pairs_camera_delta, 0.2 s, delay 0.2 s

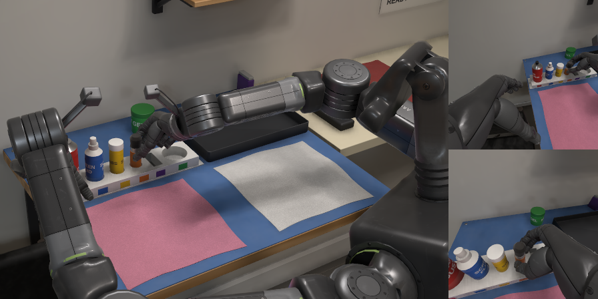R -182 2 1513, -63 67 39, -6 -54 84, 22, tips 15 28 124, 24 66 125, 6 66 125, -10 43 56, -22 41 51. L -262 47 1194, 28 60 75, 69 41 -60, 96, tips 15 12 123, 21 -106 124, 4 -106 125, -13 -107 122, -28 -104 102. Base. Camera 880, 5 -85 -53

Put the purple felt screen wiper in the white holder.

R: position x=+0 y=+0 z=+0 grip=+19 thumb thumb_x=+0 thumb_y=-10 thumb_z=+0 index index_x=+0 index_y=+8 index_z=+0 middle middle_x=+0 middle_y=+9 middle_z=+0 ring ring_x=+0 ring_y=-2 ring_z=+5 little little_x=+1 little_y=-2 little_z=+5 | L: position x=+0 y=+0 z=+0 | base forward=+0 left=+0 turn_left=+0.0
